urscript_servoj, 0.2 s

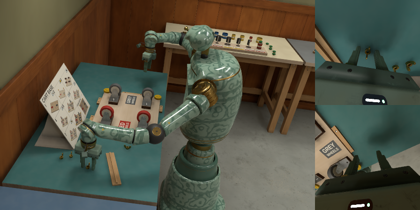R joints 95 77 -76 125 -127 121 24, 391 -347 157, 1 0 -100, -30 -96 0, 52. L joints 65 42 -32 52 91 -120 -66, 577 486 12, 0 0 -100, 98 -19 0, 41. Torso joints 285. Base. Camera 307 1670 1073, -1 -86 -50, -99 -6 12
servoj([1.6543, 1.3450, -1.3295, 2.1801, -2.2218, 2.1089, 0.4161]) # right
rq_move(135) # right
servoj([1.1259, 0.7257, -0.5634, 0.9061, 1.5849, -2.0931, -1.1462]) # left
rq_move(161) # left
set_torso([0.285])
set_base([0.000, 0.000, 0.0000])

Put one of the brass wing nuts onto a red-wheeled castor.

servoj([1.6554, 1.3427, -1.3295, 2.1794, -2.2225, 2.1110, 0.4164]) # right
servoj([1.1248, 0.7234, -0.5642, 0.9008, 1.5792, -2.0852, -1.1526]) # left
rq_move(253) # left
set_base([0.000, 0.000, -0.0005])
